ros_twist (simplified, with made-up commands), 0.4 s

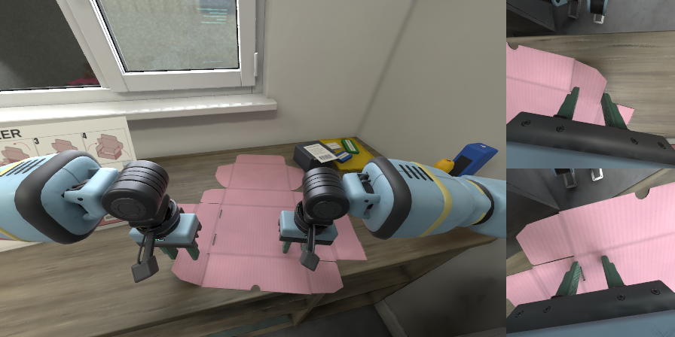R 440 -96 17, 1 7 -100, 2 100 7, 40. L 405 168 48, 0 -7 -100, 2 100 -7, 42. Base. Camera 232 4 443, 78 3 -63, 3 -100 0

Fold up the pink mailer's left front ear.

right_twist: {linear: {x: 0.000, y: 0.000, z: 0.000}, angular: {x: 0.00, y: 0.00, z: 0.00}}
right_gripper: {position: 0.040}
left_twist: {linear: {x: -0.003, y: -0.052, z: 0.054}, angular: {x: 0.00, y: 0.00, z: 0.00}}
left_gripper: {position: 0.041}
cmd_vel: {linear: {x: 0.000, y: 0.000}, angular: {z: 0.000}}
